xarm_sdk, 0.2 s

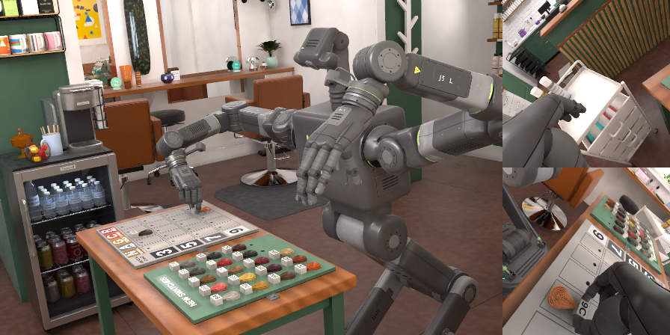R 323 -380 878, 0 0 -100, 0 100 0, 12, tips 15 28 124, 15 64 126, 7 45 63, -10 43 56, -22 42 50. L 439 432 1149, 0 0 -100, -100 0 0, 96, tips 15 12 123, 21 -106 124, 4 -106 125, -13 -107 122, -28 -104 102. Base. Camera 1007 1127 1430, -50 -83 -26, -84 53 -8
right.set_servo_cartesian([322.6, -379.5, 878.4, 179.9, -0.1, 179.9])
right.set_gripper_position(102)
right.move_thumb(15.2, 28.0, 124.3)
right.move_index(15.0, 63.8, 125.9)
right.move_middle(6.8, 45.3, 62.6)
right.move_ring(-10.4, 43.0, 55.6)
right.move_little(-22.0, 42.1, 50.4)
left.set_servo_cartesian([439.0, 432.5, 1149.2, -180.0, -0.1, -90.0])
left.set_gripper_position(850)
left.move_thumb(15.0, 12.0, 123.1)
left.move_index(21.1, -105.6, 124.2)
left.move_middle(4.0, -106.2, 125.3)
left.move_ring(-12.6, -106.9, 121.5)
left.move_little(-28.2, -104.4, 102.2)
base.move(0.0, 0.0, 0.0)

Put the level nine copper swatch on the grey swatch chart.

right.set_servo_cartesian([322.3, -379.5, 878.9, 180.0, -0.2, 179.9])
right.set_gripper_position(126)
right.move_thumb(15.1, 25.6, 124.3)
right.move_index(15.0, 66.1, 125.9)
right.move_middle(6.7, 44.8, 62.8)
right.move_ring(-10.1, 42.4, 55.9)
right.move_little(-21.4, 41.6, 50.7)
left.set_servo_cartesian([439.0, 432.4, 1149.2, -180.1, -0.1, -90.0])
